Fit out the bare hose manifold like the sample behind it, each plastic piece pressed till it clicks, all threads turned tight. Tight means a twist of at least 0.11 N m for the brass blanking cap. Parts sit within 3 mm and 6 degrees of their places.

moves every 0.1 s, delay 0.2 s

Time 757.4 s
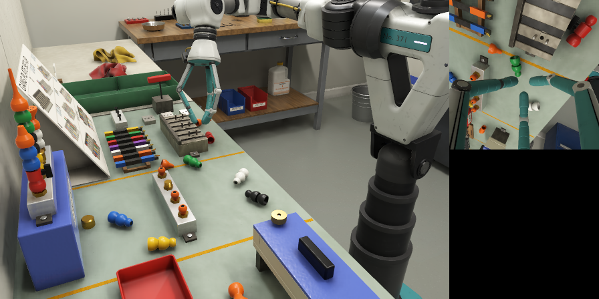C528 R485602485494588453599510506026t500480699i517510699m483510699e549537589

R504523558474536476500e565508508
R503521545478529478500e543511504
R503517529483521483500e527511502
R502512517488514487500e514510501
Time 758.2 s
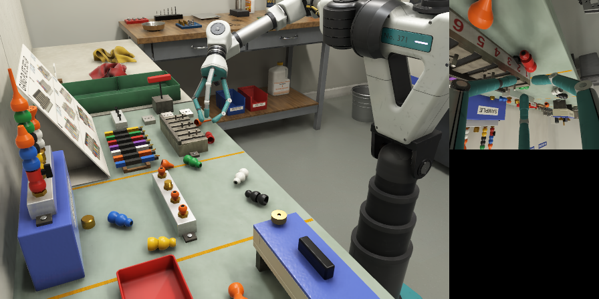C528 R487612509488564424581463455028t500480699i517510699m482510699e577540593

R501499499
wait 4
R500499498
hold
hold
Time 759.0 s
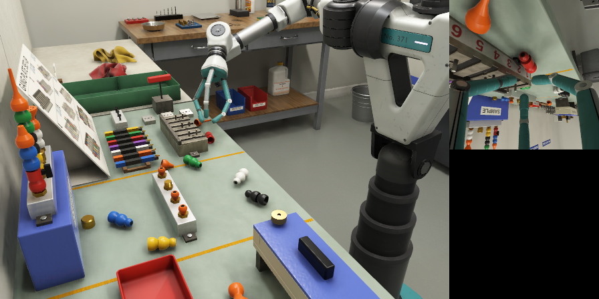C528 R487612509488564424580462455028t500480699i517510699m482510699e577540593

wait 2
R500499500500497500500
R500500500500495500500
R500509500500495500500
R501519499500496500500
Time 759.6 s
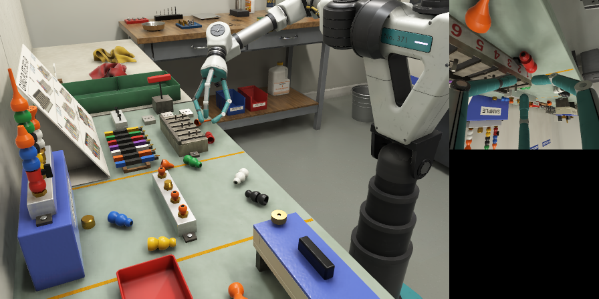C528 R487612509489564424581462456028t500480699i517510699m482510699e576540593

R501525499
R501525500
R501521500
R501516499
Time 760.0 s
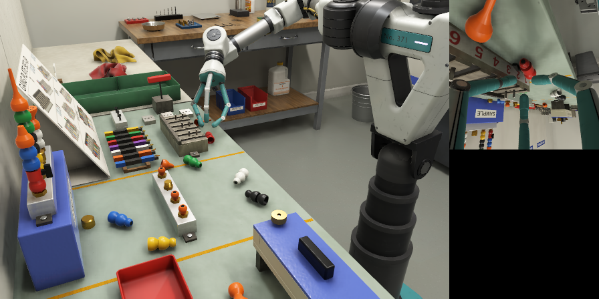C528 R487618509492564424583461459028t500480699i517510699m482510699e573542593

R501510499
hold
hold
hold
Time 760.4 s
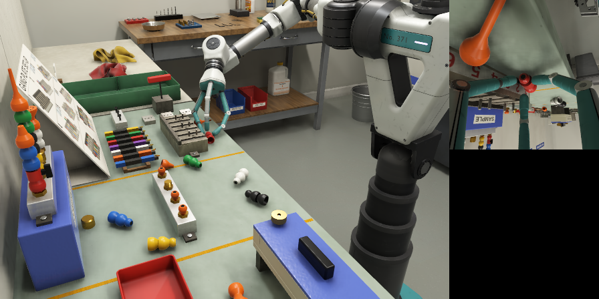C528 R487623509492564424583461459028t500480699i517510699m482510699e571543593

Rt500503500i498499500m502499500
Rt500505500i497498500m504498500
Ri497498500
Rt500504500i497498500m504497500
Rt500503500i496498500m503498500
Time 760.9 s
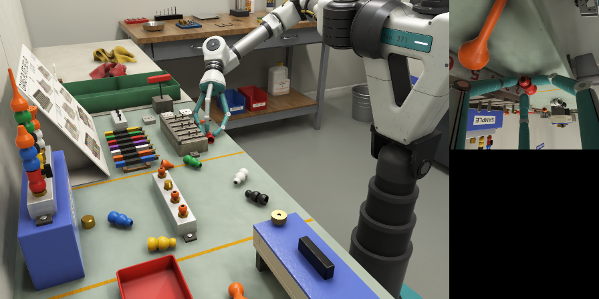C528 R487623509492564424583462459022t500484699i515509699m485509699e571543593

Rt500503499i497498499m503498499
Rt500505498i494496498m505497498
Ri494495497
Rt500505498i493494497m505497498
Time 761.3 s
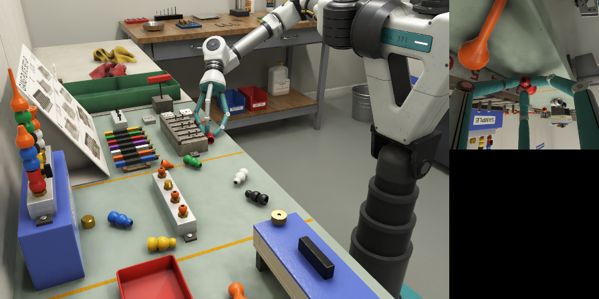C528 R487623509492564424583462459017t500486699i514509700m489506699e571543593

Rt500505499m504498499
hold
Rt500504500i496495499m502500500
Rt500504499
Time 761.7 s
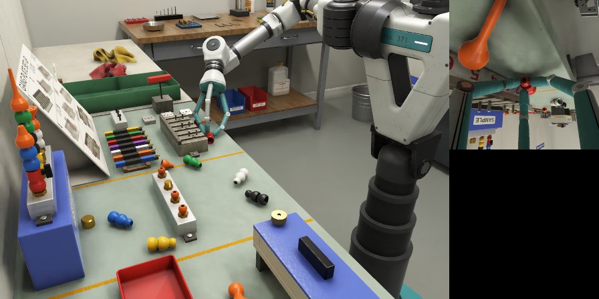C528 R487623509492564424583462459014t500486699i513509699m490505698e571543593

R502499496
R505499492i495494498e500504500
R509499486e501504500
R512498481
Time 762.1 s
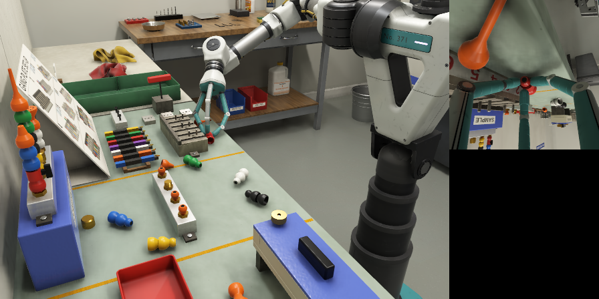C528 R487623508492564424583462459015t500487699i514509700m491506698e571543593

R515498477
R516498474
R516499474
R516499474
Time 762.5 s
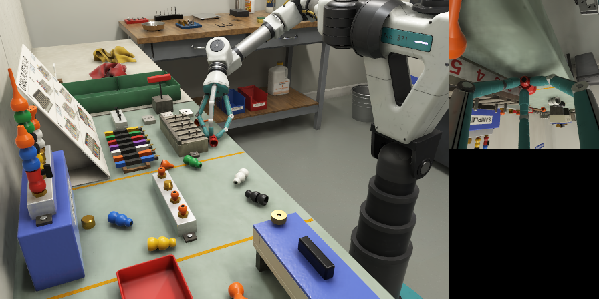C528 R491623502492564424583462459015t500487699i514509700m491506698e572543593

R516499474
R516499474e500501501
R514499477
R512498482t500503499i496495498m501500500
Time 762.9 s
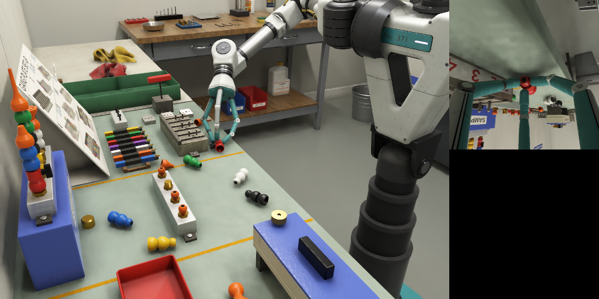C528 R495623494492564424583462459015t500487699i514509700m491506698e571541593

R508499488t500501500i499498500
Rt500499500i501500500m499500500
Rt500499500i501501500m499501500
Rt500498500i502501500m498501500
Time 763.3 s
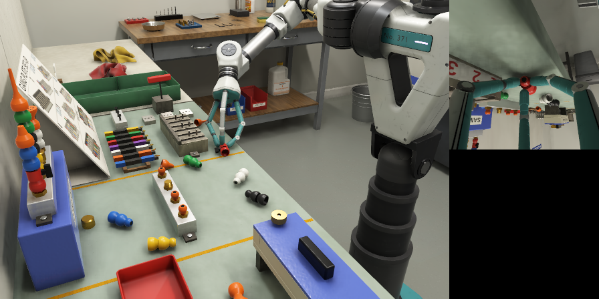C528 R498623490492564424583462459016t500486700i515509700m491506699e571541593

Rt500498500i502501500m497502500
Rt500494500i505502500m494504500
Rt500494500i503501500m493504501
hold
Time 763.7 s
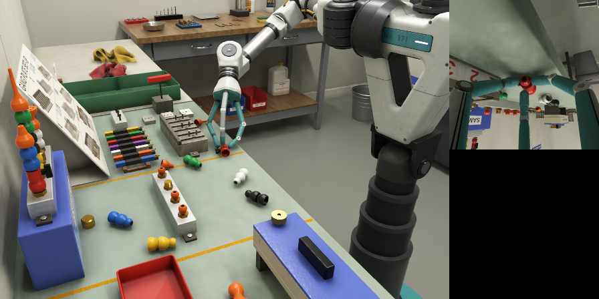C528 R498623490492564424583462459023t500482700i517511700m487508699e571541593

hold
R501497499
R501492499m499500500
R501485499
R501477499
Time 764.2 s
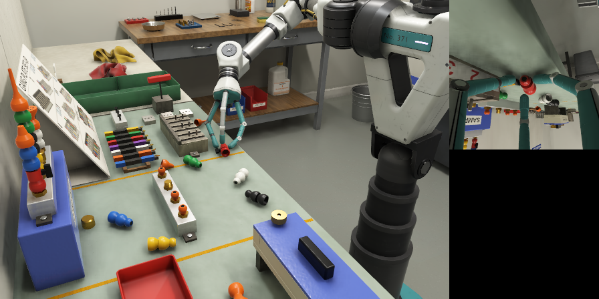C528 R498623490492564424583462459031t500478700i519511700m482511700e571541593

R501473499
R501478500
hold
hold
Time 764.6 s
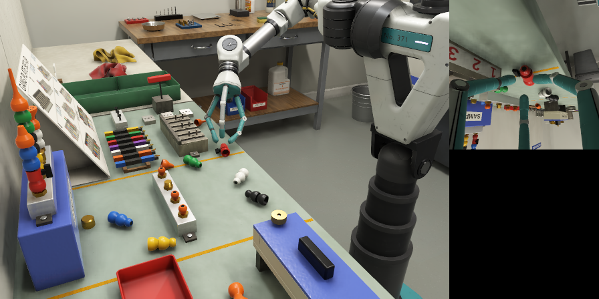C528 R498617490492564424583462459031t500478700i519511700m481511700e573539593

hold
hold
hold
R502492499507500500500
R505483498516500499500e491476498
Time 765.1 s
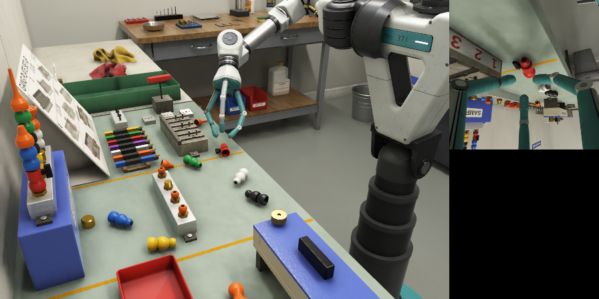C528 R498615490492564424583462459031t500478700i519511700m481511700e574538593

R509469498525500498500e484465495
R512458499532500497500e477462493
R514451500536500496500e464465490
R515447501539500496500e448474487
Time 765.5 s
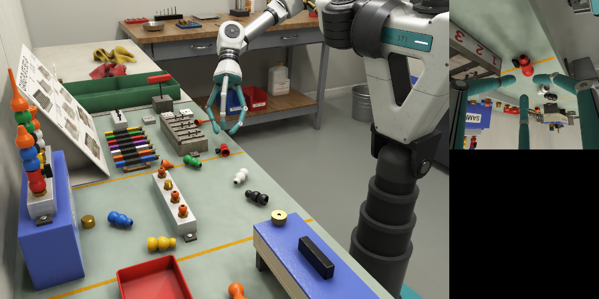C528 R500610490493576435582467454031t500478700i519511700m481511700e570529592

R514446501540500497500e431490484
R511450501537501498500e417509478
R509458500533501498500
R506470500526501499500
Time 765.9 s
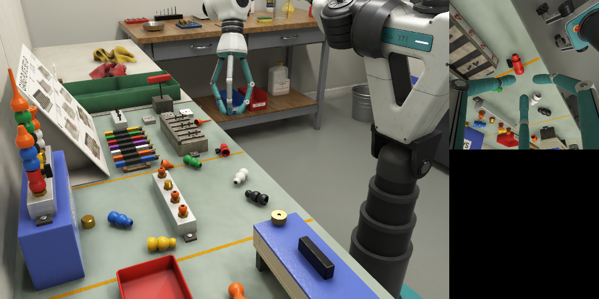C528 R505596493498595470582484445031t500478700i519511700m481511700e551524588

R504480499518501499500
R503489499511501499500
hold
hold
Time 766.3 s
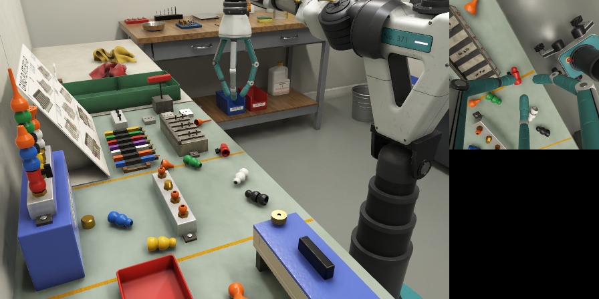C528 R506587495499600497581499441031t500478700i519511700m481511700e527536580

hold
R502498499
hold
hold
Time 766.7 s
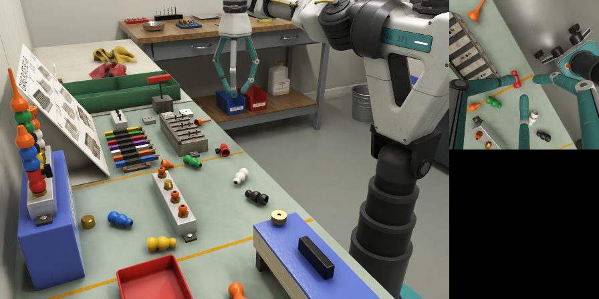C528 R507587495500600500581500441031t500478700i519511700m481511700e524538578

hold
hold
R502498499
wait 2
B500502500
B500512500
B500526500
B500535500
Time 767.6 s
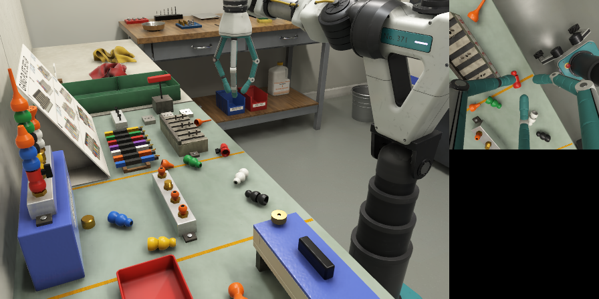C528 R507587495500600500581500441031t500478700i519511700m481511700e525538577

B500532500
B500518500
R500499499
hold
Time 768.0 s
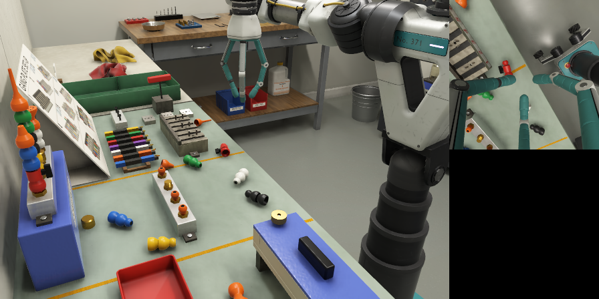C528 R514586482500600501581501441031t500478700i519511700m481511700e530539565

R496502509
R499500504
hold
hold
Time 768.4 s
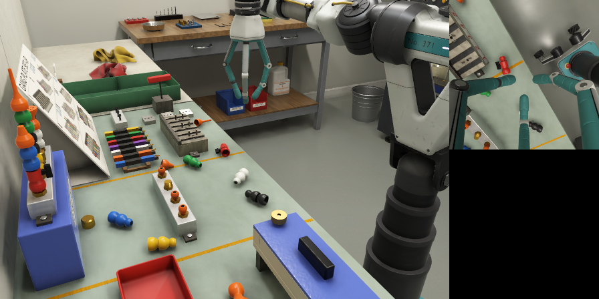C528 R513587485500600500581500441031t500478700i519511700m481511700e532537568

hold
hold
hold
hold
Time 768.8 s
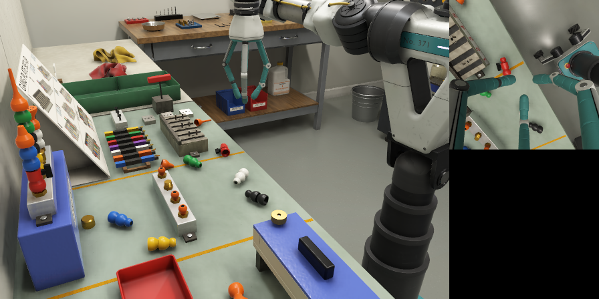C528 R513586484500600500581500441031t500478700i519511700m481511700e531538567

hold
R501497499
R502490499e508486504
R502481499500500501500e507479504
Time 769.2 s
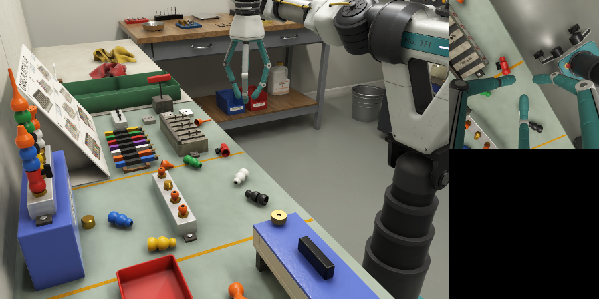C528 R513586484500600500581500441031t500478700i519511700m481511700e531538567

R502471499e506473503
R502466498e503473502
R502466498e502473501
R501467498e501474501
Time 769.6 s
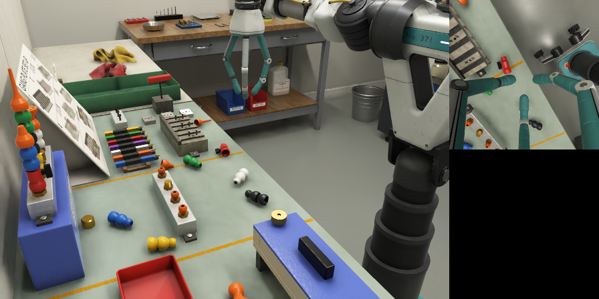C528 R513581484499600500581500441031t500478700i519511700m481511700e531533567

R501469498e502473501
R501471498e503472502
R501476497e506468504
Re508471506
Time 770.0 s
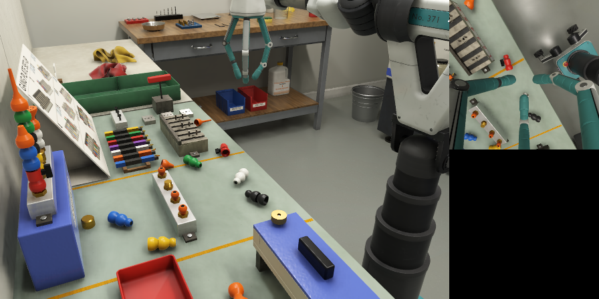C528 R513571484499600500581500441031t500478700i519511700m481511700e529527566

hold
hold
R501497498
hold
